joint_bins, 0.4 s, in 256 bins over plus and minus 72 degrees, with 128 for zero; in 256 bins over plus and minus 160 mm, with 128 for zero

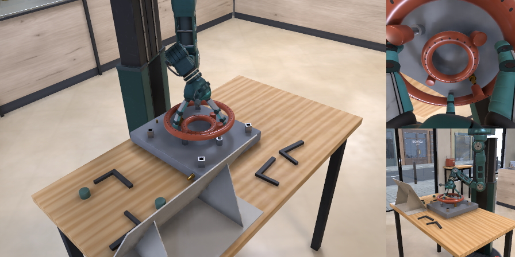R joints 76 -11 136 38 -103 129, 199 -213 114, 0 0 -100, -99 16 0, 148, tips 0 -98 144, 82 47 148, -83 48 146. Torso joints 751. Base. Camera 584 -1194 809, -31 76 -57, 94 35 -5

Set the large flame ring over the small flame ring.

128 128 126 127 129 127 255 128 128 128 128 128 128 128 128 128 128 128 128 128
